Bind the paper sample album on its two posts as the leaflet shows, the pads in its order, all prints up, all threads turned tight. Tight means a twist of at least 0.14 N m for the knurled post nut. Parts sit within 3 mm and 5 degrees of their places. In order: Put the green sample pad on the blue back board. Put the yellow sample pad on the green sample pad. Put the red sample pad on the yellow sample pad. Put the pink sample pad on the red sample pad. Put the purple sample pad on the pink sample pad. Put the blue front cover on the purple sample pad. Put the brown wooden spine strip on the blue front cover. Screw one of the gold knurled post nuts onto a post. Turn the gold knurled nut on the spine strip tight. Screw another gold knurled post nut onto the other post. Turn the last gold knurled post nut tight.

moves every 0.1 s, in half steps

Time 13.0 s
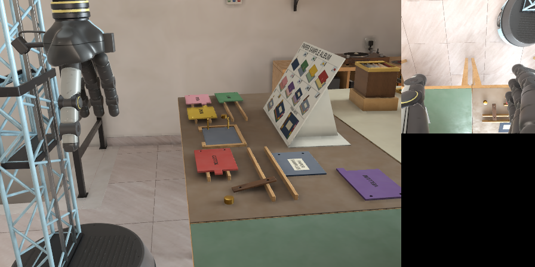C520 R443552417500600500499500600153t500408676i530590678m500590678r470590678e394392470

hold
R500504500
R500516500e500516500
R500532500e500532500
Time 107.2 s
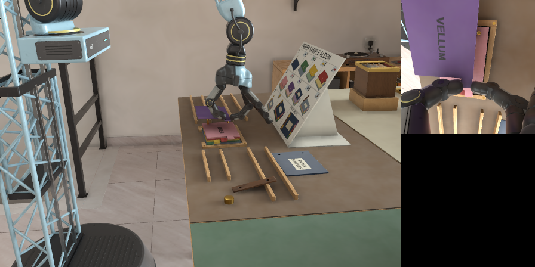C520 R515595550488599500599512508012t500479659i530626656m500514661r470626656e470424554

R500498500503498493500
R500496498503498487500
R505496485504500489500
R513500468503500493500
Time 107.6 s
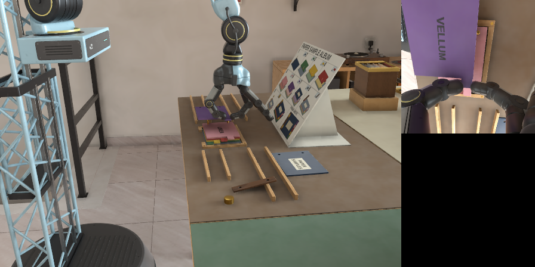C520 R515595549494600501599506509012t500479659i530626656m500514661r470626655e468422551

R524506453
R526506446
R523508451
R518512463
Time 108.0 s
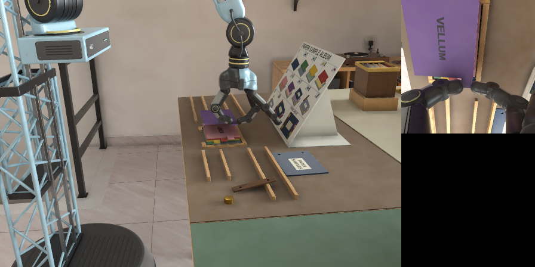C520 R520596539495600502599505509012t500480659i530626656m500514661r470626655e468425544

R509514479
R504510493
R500506500
hold
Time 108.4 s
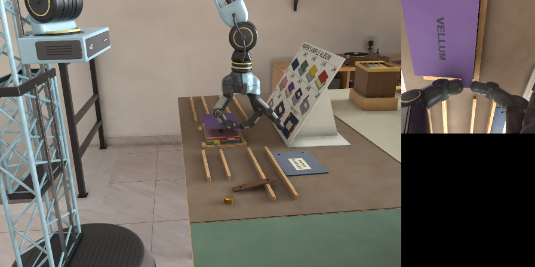C520 R521598536495600502599505509012t500480659i530626656m500514661r470626655e470428542

hold
hold
R498504500
R498510500
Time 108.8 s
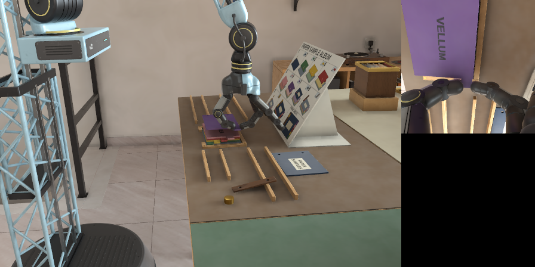C520 R521599536495600502599505509012t500480659i530626656m500514661r470626655e470428542

R498516500
R500518500
R500522500
R500524500
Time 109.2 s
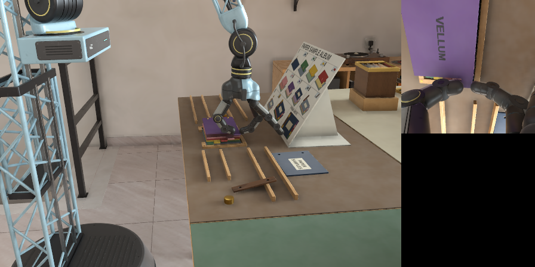C520 R521603536495600502599505509012t500480659i530626656m500514661r470626655e472431542

R500516500
hold
R500500500500500498500
hold
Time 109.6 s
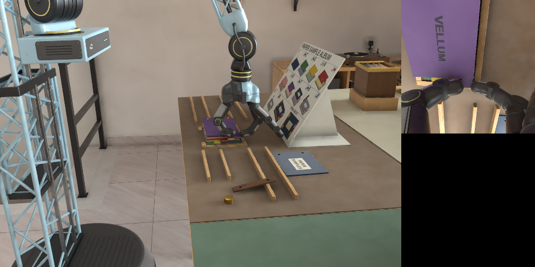C520 R521605536495600502599504509012t500480659i530626656m500515662r470626655e473432542

hold
R498500499
hold
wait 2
R502500500
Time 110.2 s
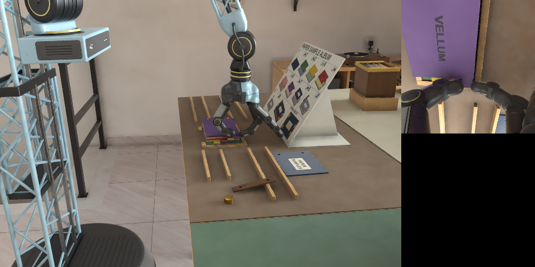C520 R521605536496600502600504509012t500480659i530626656m500515662r470626655e472432542

R504500499
R504500499
hold
R500500502
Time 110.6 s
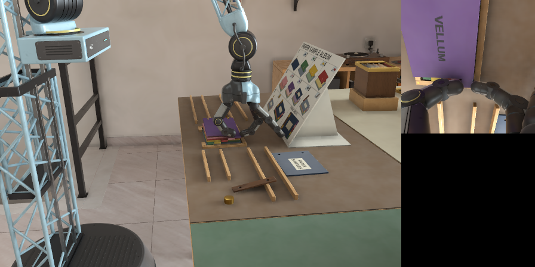C520 R521605536496600502600504509012t500480659i530626656m500515662r470626655e473432542

R499500504
hold
hold
hold
R498500499
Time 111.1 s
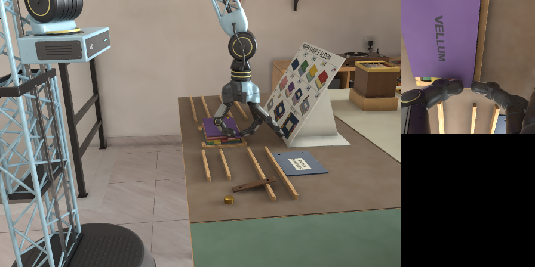C520 R521605536496600502600504509012t500480659i530626656m500515662r470626655e473432542

hold
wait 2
Rt500510494m500485493
Rt500501500i500501500m500499500
Rt500499500m500501500
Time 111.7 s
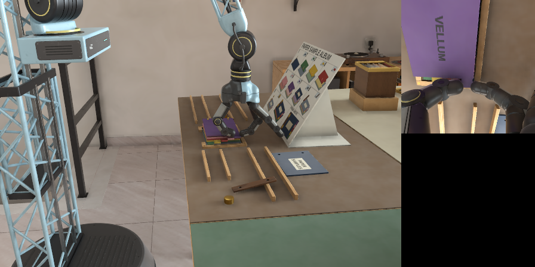C520 R521605536496600502600504509012t500479659i530625656m500514662r470626655e472432542

R500500500
Rt500499499i500501500m500502500
Rt500498500i500499501m500502500
Rt500495500i500499501m500505500
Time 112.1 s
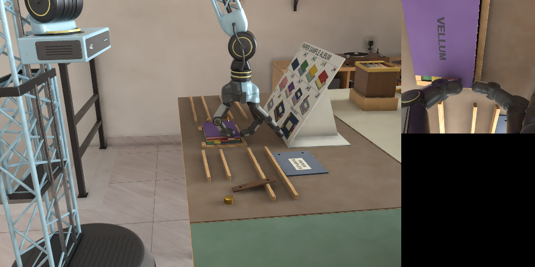C520 R521605536495600502600504509015t500478659i530625657m500516662r470626655e472432542

Rt500493499m500508499r500499501
Rt500493499m500509499
Rt500496499
Rt500499500
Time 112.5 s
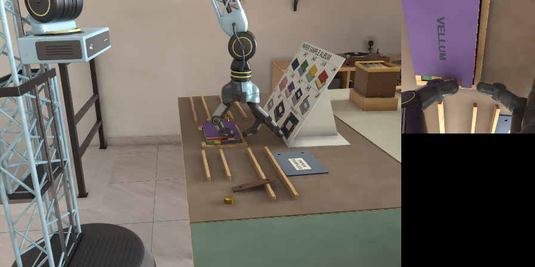C520 R521605536495600502600504509030t500472658i530623659m500525661r470625656e472432542

hold
hold
hold
Ri500503497
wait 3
R500480500
R503458493500496500500
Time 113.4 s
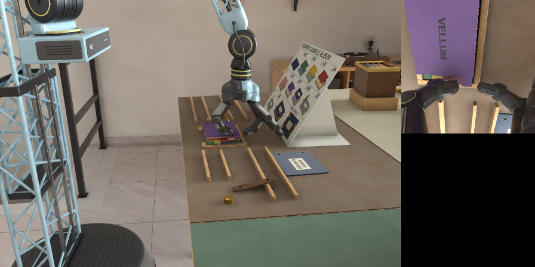C520 R521602536496600502599504509031t500472658i530623659m500526661r470625656e472431542

R516446472500478500500
R528452446500460500500
R539468423500444500500e472508433
R543480414500438498500
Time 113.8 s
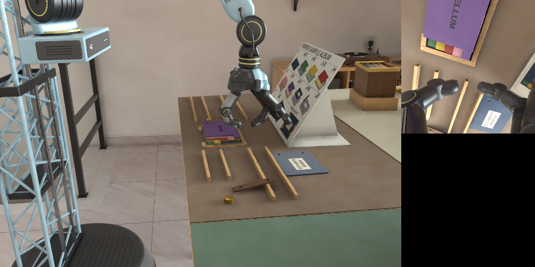C520 R527593524496600500592504539031t500472658i530623659m500526661r470625656e466428535

R544488409501436498500
R545492411501438498500
R545498411501440498500
R545500413500440498500
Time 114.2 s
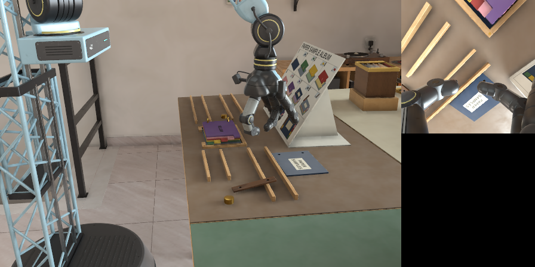C520 R536592506497600500566502575031t500472658i530623659m500526661r470625656e462436519

R547504413500442498500
R551506414501442496500
R556512415501442496500
R559514418501444498500
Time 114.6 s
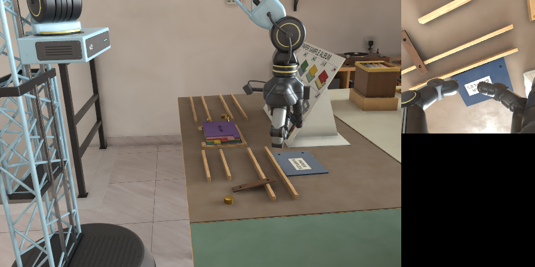C520 R547594488499600499529501596031t500472658i530623659m500526661r470625656e460448506

R562516424501446498500
R561516428501450498500
R548514443500460498500
R534512463498474499500
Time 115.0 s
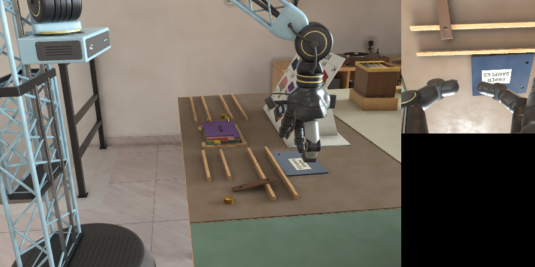C520 R558597474499600501498499600031t500472658i530623659m500526661r470625656e462466499

R519506485497486497500
hold
R500498500
R500500500500502500500
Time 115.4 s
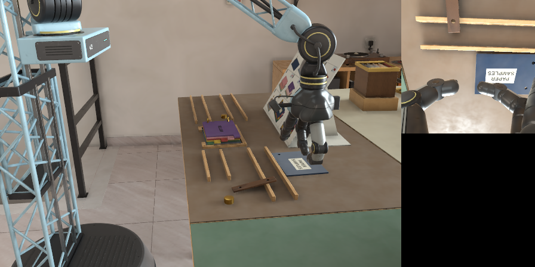C520 R559597473500600500494500600031t500472658i530623659m500526661r470625656e463469499

hold
hold
Ri500499500r500494506
Ri500492507r500485511
